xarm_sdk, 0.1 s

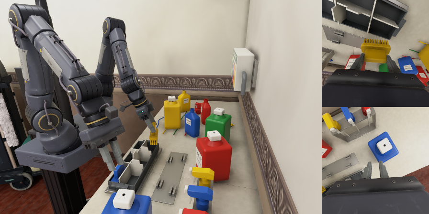R 438 -341 252, 35 -13 -93, -35 -94 0, 20. L 418 43 180, 38 10 -92, -25 97 0, 63. Base. Camera 707 -747 593, -28 89 -35, 96 28 -4
right.set_servo_cartesian([438.2, -341.1, 252.0, 180.0, -22.0, -20.4])
right.set_gripper_position(158)
left.set_servo_cartesian([418.1, 42.8, 180.2, 180.0, 23.3, -165.4])
left.set_gripper_position(489)
base.move(0.0, 0.0, 0.0)

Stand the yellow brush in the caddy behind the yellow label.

right.set_servo_cartesian([438.2, -341.2, 252.0, 180.0, -22.0, -20.4])
left.set_servo_cartesian([378.2, 0.1, 189.6, 179.9, 23.3, -174.0])
left.set_gripper_position(413)
base.move(-0.2, 0.0, 0.0)
